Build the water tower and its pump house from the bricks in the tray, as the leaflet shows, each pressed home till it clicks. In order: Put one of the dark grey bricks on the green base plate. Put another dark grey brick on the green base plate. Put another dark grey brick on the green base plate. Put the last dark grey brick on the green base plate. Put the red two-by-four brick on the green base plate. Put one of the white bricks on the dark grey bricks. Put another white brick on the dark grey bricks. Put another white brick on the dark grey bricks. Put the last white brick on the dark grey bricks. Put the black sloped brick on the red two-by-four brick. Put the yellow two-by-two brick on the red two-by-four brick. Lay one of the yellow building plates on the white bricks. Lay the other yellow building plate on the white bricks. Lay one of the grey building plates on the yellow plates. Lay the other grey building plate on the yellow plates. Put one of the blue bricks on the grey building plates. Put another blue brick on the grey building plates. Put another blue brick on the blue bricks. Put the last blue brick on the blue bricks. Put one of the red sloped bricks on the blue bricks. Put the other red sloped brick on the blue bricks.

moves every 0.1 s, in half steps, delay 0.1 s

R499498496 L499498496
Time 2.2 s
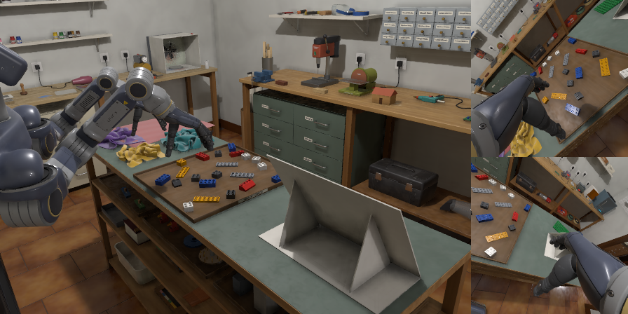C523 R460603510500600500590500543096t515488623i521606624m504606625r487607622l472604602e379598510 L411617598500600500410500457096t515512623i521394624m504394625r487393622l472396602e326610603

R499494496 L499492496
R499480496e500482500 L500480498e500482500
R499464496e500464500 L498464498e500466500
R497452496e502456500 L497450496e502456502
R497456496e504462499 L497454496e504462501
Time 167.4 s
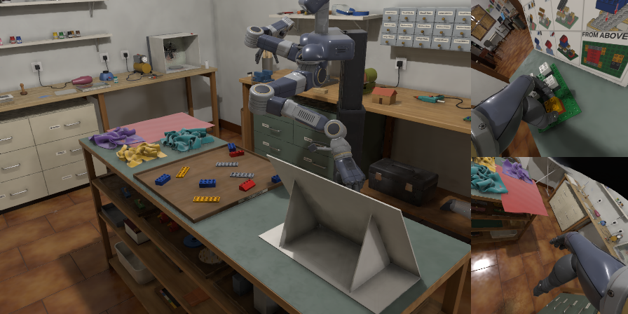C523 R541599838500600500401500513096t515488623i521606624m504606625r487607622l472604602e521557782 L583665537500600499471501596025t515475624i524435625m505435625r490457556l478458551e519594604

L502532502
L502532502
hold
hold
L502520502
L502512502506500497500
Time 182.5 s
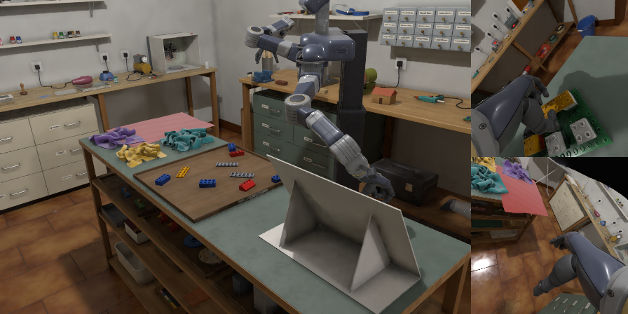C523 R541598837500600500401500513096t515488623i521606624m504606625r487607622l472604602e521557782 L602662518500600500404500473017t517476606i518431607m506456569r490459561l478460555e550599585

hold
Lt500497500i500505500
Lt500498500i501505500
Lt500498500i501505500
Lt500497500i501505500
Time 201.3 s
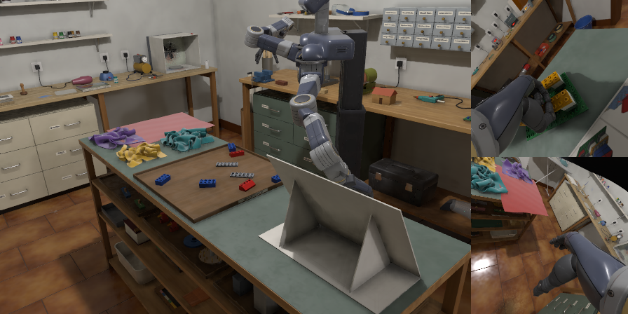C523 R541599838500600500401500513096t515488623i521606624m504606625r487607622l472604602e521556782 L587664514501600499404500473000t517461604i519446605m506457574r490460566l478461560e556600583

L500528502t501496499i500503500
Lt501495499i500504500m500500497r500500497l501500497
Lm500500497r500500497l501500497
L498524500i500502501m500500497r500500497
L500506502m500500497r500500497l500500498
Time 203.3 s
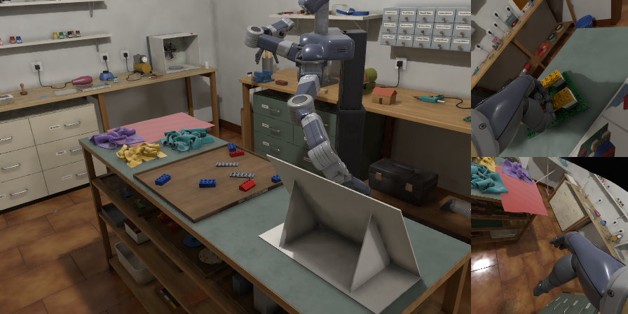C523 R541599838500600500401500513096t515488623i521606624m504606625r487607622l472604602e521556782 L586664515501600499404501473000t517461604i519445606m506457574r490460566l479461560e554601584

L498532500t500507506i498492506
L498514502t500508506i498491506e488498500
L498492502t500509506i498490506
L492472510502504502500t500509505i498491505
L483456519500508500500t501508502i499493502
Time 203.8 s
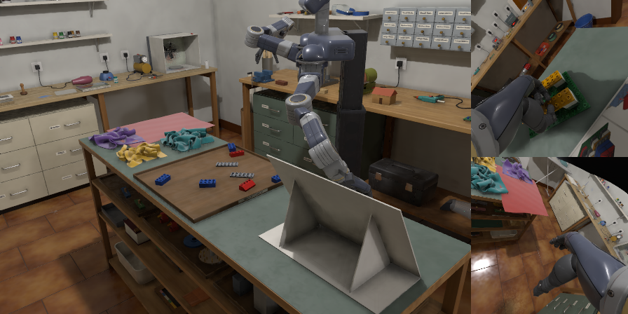C523 R541598836500600500401500513096t515488623i521606624m504606625r487607622l472604602e521556781 L585662515500600501403500474007t517468610i517436612m506457574r490460566l479461560e548599585

L466458537500516500500t500509498i499492497
L453472556500524500500t499509497i499492496e392498563
L447484563500530500500i500495497
L436490573500538500500
L426496585500548500500t500500499
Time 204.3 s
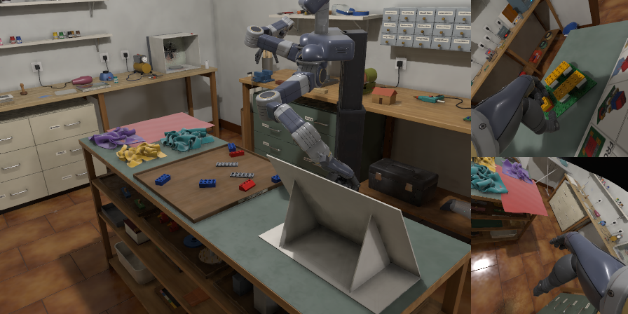C523 R541598837500600500401500513096t515488623i521606624m504606625r487607622l472604602e521556781 L571655529499600500400499499022t517479607i517428608m506457574r490460566l479461560e520599604

L418498595500556498500t500500499e404508640
L415498599500560498500e422502649
L415496599502562500500e441498653
L417498599502564500500e461494652
L418500595500564500500e478488653
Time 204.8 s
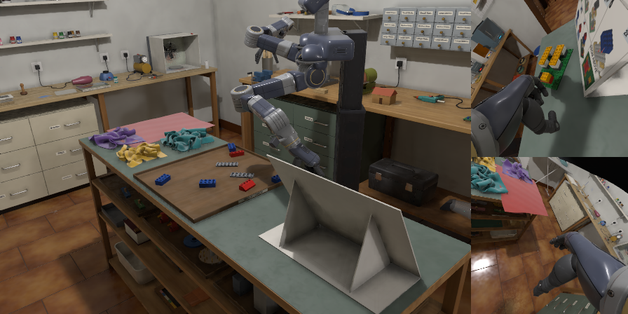C523 R541598837500600500401500513096t515488623i521606624m504606625r487607622l472604602e521556782 L548654555500600500416500554021t517479606i517428608m506457574r490460566l479461560e501600644

L418500593500564500500e495486647
L416498593502564500500e510484641
L414500594502564500500e523482636
L414500594500564500500e537480629
L412500596500564500500
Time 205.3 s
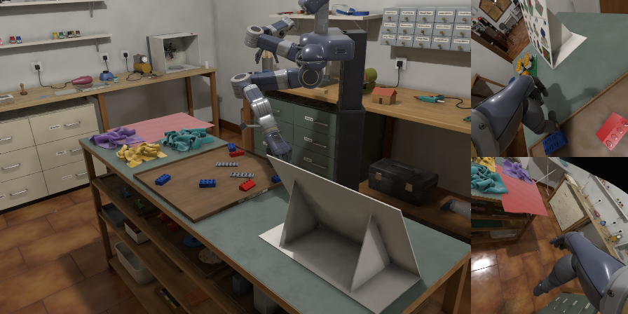C523 R541599837500600500401500513096t515488623i521606624m504606625r487607622l472604602e521556782 L524654581500600499461501592021t517479606i517428608m506457574r490460566l479461560e505595682

L411500598502562502500
L409502599502560502500e561482598
L417512591502552500500
L431524576502542500500
L452534550500530502500
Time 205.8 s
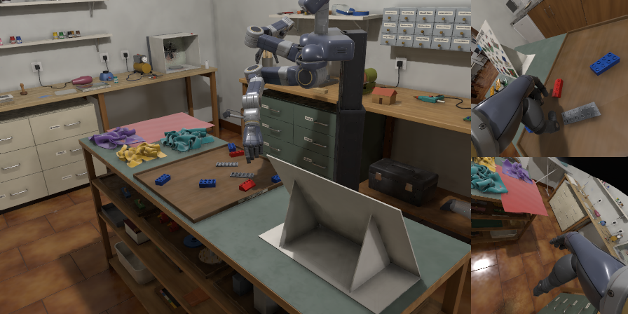C523 R541599838500600500401500513096t515488623i521606624m504606625r487607622l472604602e521556782 L501657606501600500512500599021t517479606i517428608m506457574r490460566l479461560e521593707

L476538525500518502500
L491528508
L500510500502502500500
hold
hold
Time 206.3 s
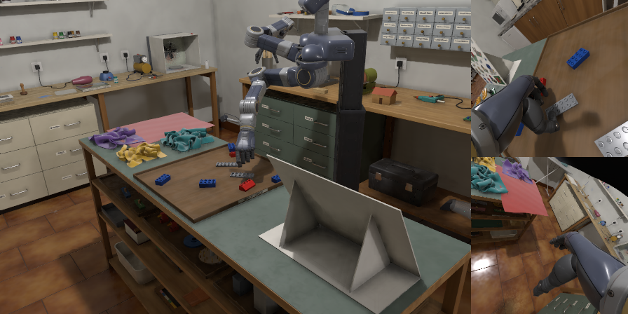C523 R541599837500600500401500513096t515488623i521606624m504606625r487607622l472604602e521556782 L498662610500600500521500598021t517479606i517428608m506457574r490460566l479461560e524596709

L502500498
hold
hold
L501502494
hold
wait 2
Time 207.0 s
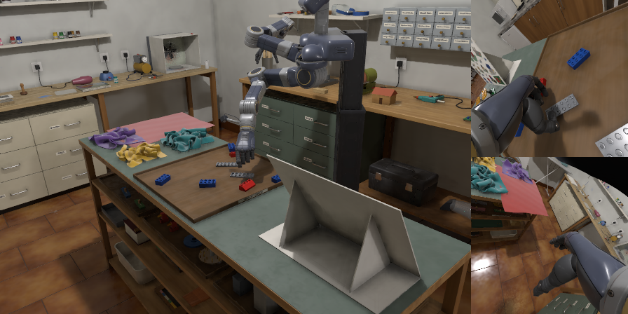C523 R541599837500600500401500513096t515488623i521606624m504606625r487607622l472604602e521556782 L498662609500600500520500598021t517479606i517428608m506457574r490460566l479461560e523597708

L502518500
L502536502e504516499
L502546500498502502500e503520495
L502548500e505526495
L502542500500500500500
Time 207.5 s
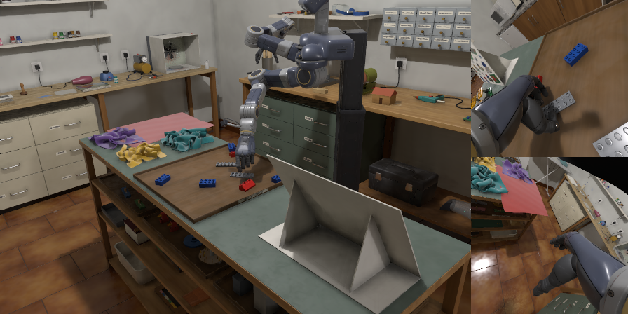C523 R541599837500600500401500513096t515488623i521606624m504606625r487607622l472604602e521556782 L498670610500600500521500598021t517479606i517428608m506457574r490460566l479461560e524601708

L502528500t500496500i500505500
L502514498t500495500
Li500505500
Lt500499500i501506500
Lt500500499i501503498r500499499
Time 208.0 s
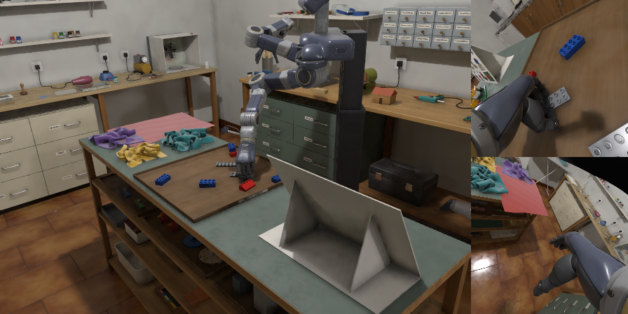C523 R541599837500600500401500513096t515488623i521606624m504606625r487607622l472604602e521556782 L498675610500600500521500598016t517475607i517432608m506457574r490460566l479461560e524603707

Lt500497498i501505497m500500498r500499498l500500498
Lt501494498i501506497m500500497r500500497l501500497
L502494498m500500497r500500497
L502482498t500493498i501508497m500500497r500500497l501499497
L504462497i501508497m500500497r500500497
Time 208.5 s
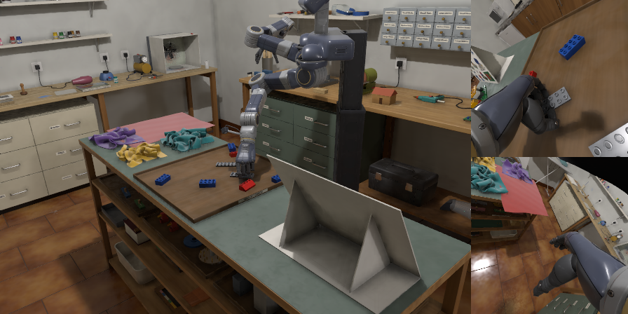C523 R541599837500600500401500513096t515488623i521606624m504606625r487607622l472604602e521556782 L498675610500600500521500598015t518475607i517433608m506457571r490460563l479461557e524603707

L507444493m500500497r500500497l500500498
L524428477500496502500m500500497r500499497l500500498
L544420455500492502500e468464480
L569442432500490502500m500500497r500499497l500499498
L585474413501488504500
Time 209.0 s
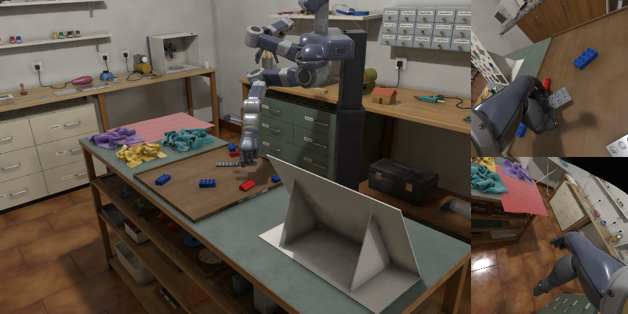C523 R541599838500600500401500513096t515488623i521606624m504606625r487607622l472604602e521556782 L504657603498600500517501599015t517475607i517433608m506457567r490459559l478460554e518596703

L594492403499488504500
L596498403499488504500m500499498r500499499l500499498
L594500405499488504500
L594500407499486504500e466536364
L596500407499486504500m500499499r500499499e479526355
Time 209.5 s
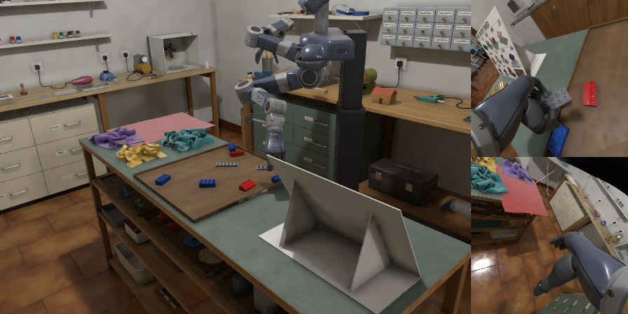C523 R541599837500600500401500513096t515488623i521606624m504606625r487607622l472604602e521556782 L529655578495600499506501600016t517475607i517433608m506456563r490458557l478458551e505608670

L596502407499486504500e495522352
L596500407499486504500e509514354
L596500407499484504500
L596500407499484506500
L594500407499486506500
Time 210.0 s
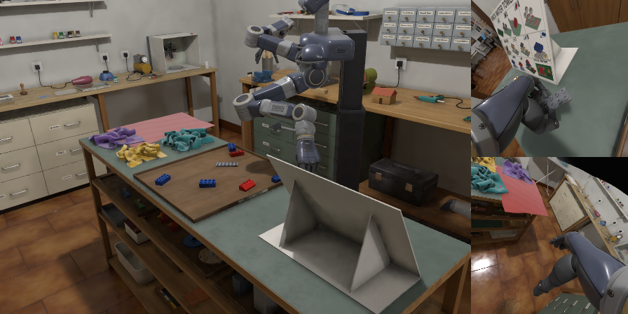C523 R541598837500600500401500513096t515488623i521606624m504606625r487607622l472604602e521556782 L554656552491600498492501600016t517475607i517433608m506455563r490457556l478458551e509612630

L594500407499486504500e555490382
L594500407499486504500e563482391
L594498407499486504500e571482401
L595498409498486502500e579484412
L588500416498488502500e580486426
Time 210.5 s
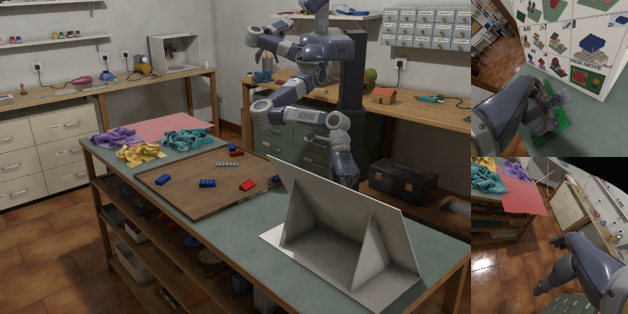C523 R541598837500600500401500513096t515488623i521606624m504606625r487607622l472604602e521556782 L579656527487599497480500598016t517475607i517433608m506455563r490457556l478458551e528608600

L575504425498490502500e574488441
L556510443e560494460
L538516462498496500500
L519516482
L505512495498498500500
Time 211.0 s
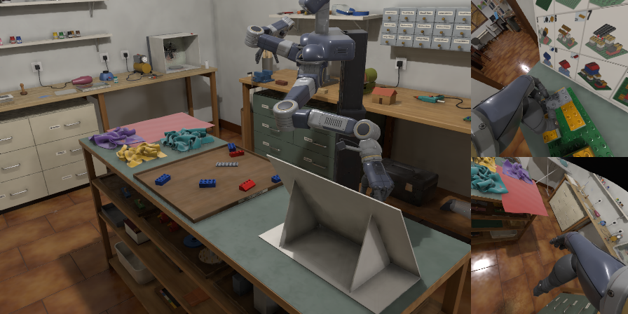C523 R541598837500600500401500513096t515488623i521606624m504606625r487607622l472604602e521556781 L595659511485599497474499597016t517475607i517433608m506455563r490457556l478458551e543607590

L500508500
L500506502
L502504502
hold
hold
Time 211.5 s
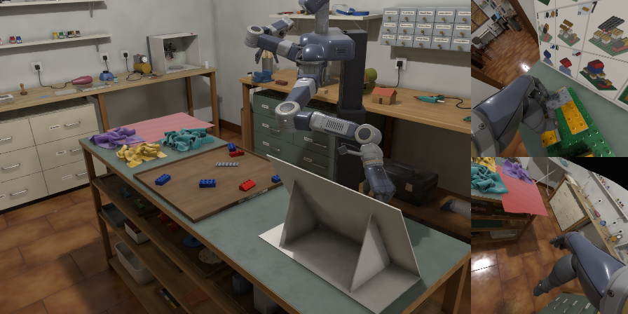C523 R541598837500600500401500513096t515488623i521606624m504606625r487607622l472604602e521556781 L595661511485599496474500597016t517475607i517433608m506455563r490457556l478458551e543608590

hold
hold
hold
L503496504
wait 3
L500504502505500493500
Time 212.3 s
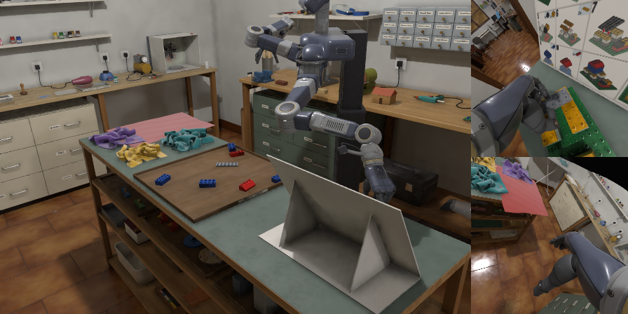C523 R541598837500600500401500513096t515488623i521606624m504606625r487607622l472604602e521556781 L595661511485599496474500596016t517475607i517433608m506455563r490457556l478458551e542608591

L498508502510500488500
L498510502
L502508502t500493496i501507498
L502508502
L502506502
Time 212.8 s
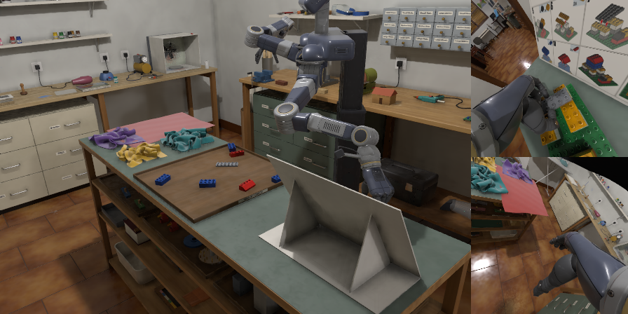C523 R541598837500600500401500513096t515488623i521606624m504606625r487607622l472604602e521556781 L595663511491600500474497596016t517475607i517433608m506455563r490457556l478458551e542609591

hold
hold
L502504500502500500500
hold
hold
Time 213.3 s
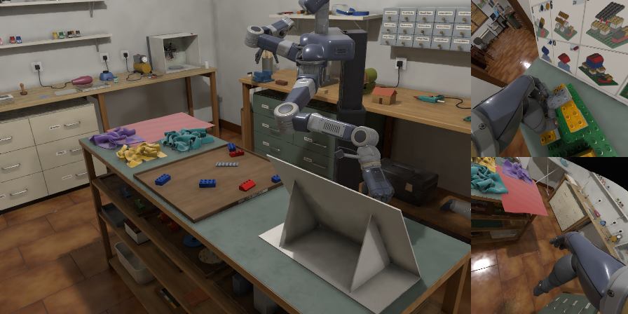C523 R541599837500600500401500513096t515488623i521606624m504606625r487607622l472604602e521556782 L595663511491600501474497596016t517474606i517432608m506455563r490457556l478458551e542609591

L502510502t501492496i502510496
L502518502t501486494i503515493m500500501r500500501l501500501
L502522500504502501500t501482493i503519491
L502526500507502503500t501482493i503519491r499500500
L502528500509500502500
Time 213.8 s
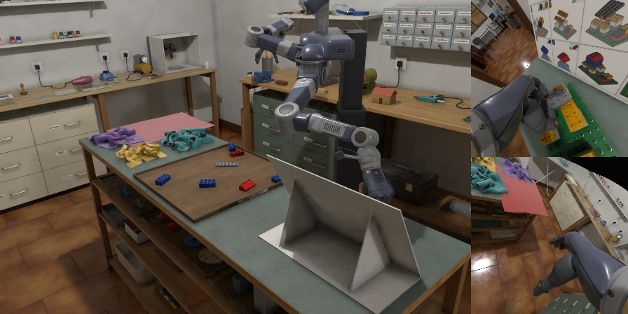C523 R541599838500600500401500513096t515488623i521606624m504606625r487607622l472604602e521556782 L595664512491600502474495597016t518474606i517433608m506455563r490457557l479458551e543609591

L502532500509500502500m500500499
hold
L500520502504500501500i503516495r500499499l500500499
L500518502
hold
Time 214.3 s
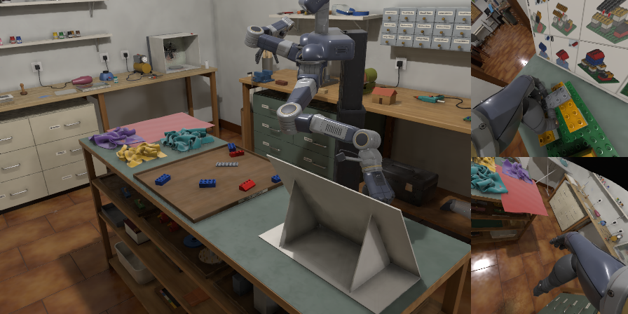C523 R541599838500600500401500513096t515488623i521606624m504606625r487607622l472604602e521556782 L596666512490599505474493596014t518474606i519434605m506455563r490457556l478458551e545610590

L500518500
L500510500
L502502500t500487495i501512497e498492498
L502502500t500495498i500505499
Lt500501499i500500499
Lt500503500i500499499
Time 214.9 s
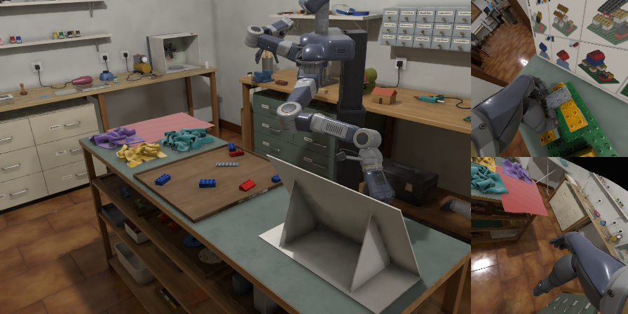C523 R541599837500600500401500513096t515488623i521606624m504606625r487607622l472604602e521556781 L596665511490599505474492596015t518474606i518433607m506455563r490457556l478458550e544608590

hold
hold
L502498502500500498500
L502478502494500489500t499500499
L502460502488500482500
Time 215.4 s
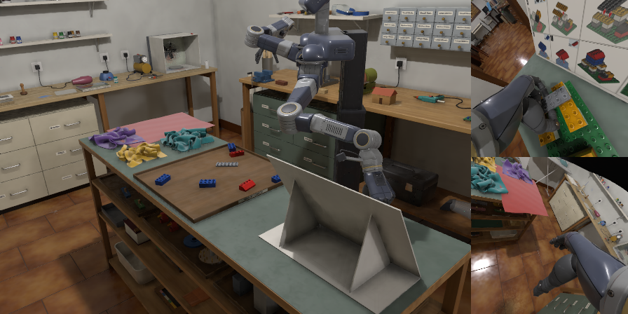C523 R541598837500600500401500513096t515488623i521606624m504606625r487607622l472604602e521556781 L596665511491599505474493596019t518477606i519432606m506455563r490457556l478458550e543609591

L500468500491500485500t500499499i501500500m500500501
Lt500500501i499498501m500501505r500500503l500501503
Lm500502507r500502506
Lt500497501i499503502m500501510r500503510l501502509
Lt500495500
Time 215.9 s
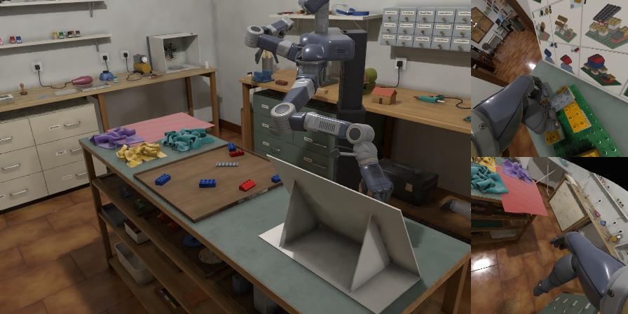C523 R541598837500600500401500513096t515488623i521606624m504606625r487607622l472604602e521556782 L596660511500600500474500596018t518477606i518431607m506457568r490458560l478459553e540609593

L500498502t500495500i500504500l501501505
Lt500496500i500505500
Li500505500
Lt500498500i500505500
Lt500498500i501505500
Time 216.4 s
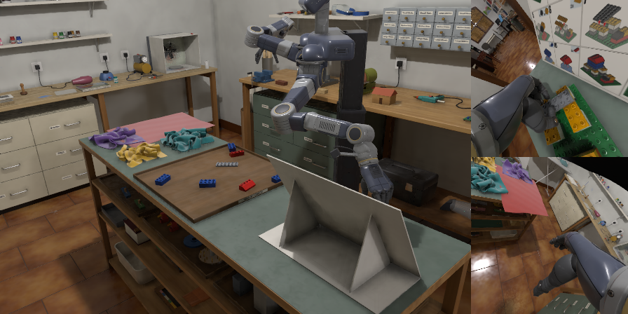C523 R541598837500600500401500513096t515488623i521606624m504606625r487607622l472604602e521556781 L596660511500600500474500597008t518470606i518438608m506456574r490460566l479461560e540609593

Lt500497500i501505500
Lt500497500
Lt500496500
Lt500496500
Lt500496500
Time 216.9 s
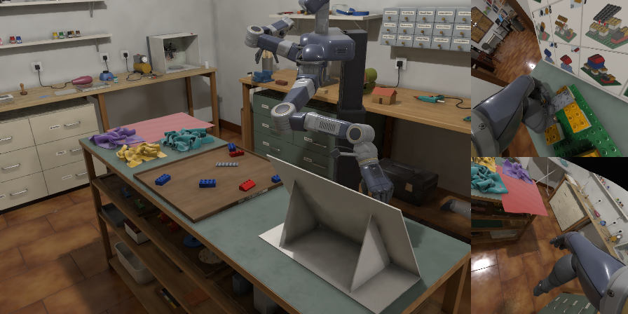C523 R541598837500600500401500513096t515488623i521606624m504606625r487607622l472604602e521556781 L596660511500600500474500597001t518466607i519443608m506456574r490460566l479461560e540609593

Lt500501499i500501499
Lt500499498i500504498m500500499r500500499l500500499
L502500502t500499500i499500500m500500501l501500500
L502506502t500498499i500502499m501500500l500500499
L502512502t501495498i501504498m500500498r500500497l500500498
L502518502t500499501i500499501m500500501r500500501l500500501
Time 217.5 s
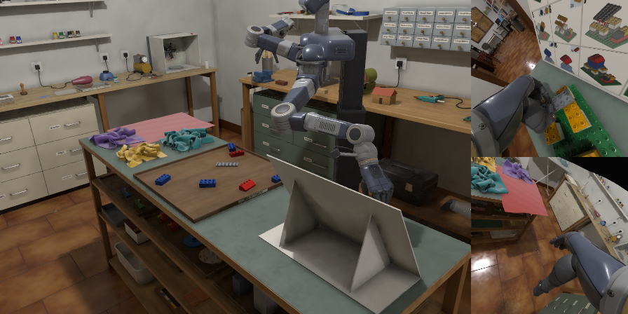C523 R541598837500600500401500513096t515488623i521606624m504606625r487607622l472604602e521556781 L596661511500600500474500597000t518463605i519445607m507457574r490460566l479461559e540610593

L502518502m499500501r500500501l500500501
L502520502500500500500
L502526502i499495503
L502528502t499502502i498495504
L502530502t499503502i498494504
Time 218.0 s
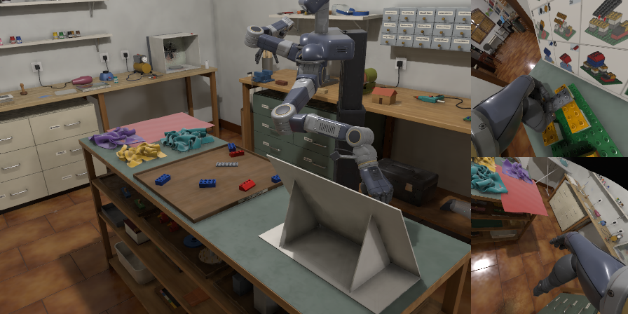C523 R541599838500600500401500513096t515488623i521606624m504606625r487607622l472604602e521556782 L596662511500600499474501596000t518460605i520447605m506457574r490460566l478461559e540611593

L502530500t499504503i498494505
Li498493506
L502528502t499504504i498492506
Lt500502502i499497503
L502526502t500501502i499498503m500500499r500500499l501500499
L502510502t500502502i499497503e498494498
L500490502t500504502i499495503r501500500l501500500e493486497
